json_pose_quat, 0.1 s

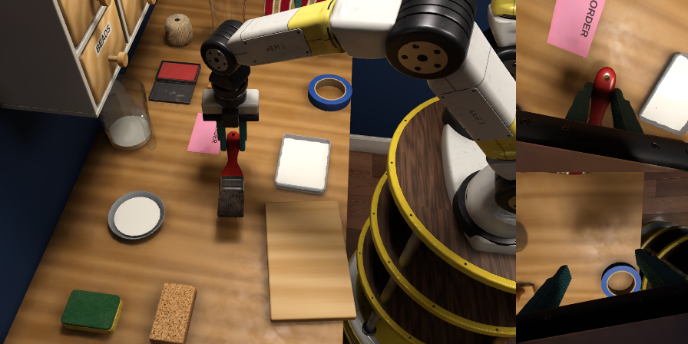R 490 -315 167, 0 0 -100, -98 -17 0, 100. L 648 66 83, 1 0 -100, -99 -14 -1, 30. Camera 500 739 894, 8 -60 -80, -99 -14 0
{"right": {"position": [0.490, -0.315, 0.167], "rotation": [0.000, -0.766, 0.643, 0.001], "gripper": 0.100}, "left": {"position": [0.648, 0.066, 0.083], "rotation": [0.002, -0.754, 0.657, -0.002], "gripper": 0.030}}

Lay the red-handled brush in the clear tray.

{"left": {"position": [0.617, 0.026, 0.088], "rotation": [-0.006, -0.787, 0.616, -0.011], "gripper": 0.000}}
